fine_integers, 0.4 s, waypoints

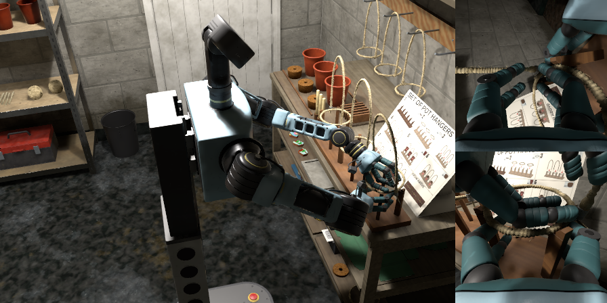R 571 -2 849, 90 43 -8, 43 -90 2, 71, tips 18 -45 131, 19 43 131, -19 43 131, -19 -42 132. L 584 -38 912, 48 -76 -43, -23 36 -90, 20, tips 19 18 131, 19 -18 131, -19 -18 131, -19 18 131. Base. Camera -98 -1105 1931, 11 80 -59, 98 -19 -7
57139,-168,84878,-20659,-4948,-19107,7148,1841,-4478,13109,1857,4290,13132,-1857,4298,13146,-1857,-4248,13151,58402,-3832,91151,-6785,23375,-14753,1979,1859,1845,13145,1857,-1754,13081,-1857,-1751,13087,-1857,1839,13117,0,0,0

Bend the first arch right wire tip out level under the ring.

56926,-69,84883,-20475,-5231,-18909,8568,1841,-5105,13081,1857,5088,13107,-1857,5083,13122,-1857,-5042,13127,58396,-3765,91156,-7186,23118,-14610,2184,1856,2031,13181,1857,-1779,13088,-1857,-1808,13074,-1857,1886,13078,5,-7,-4
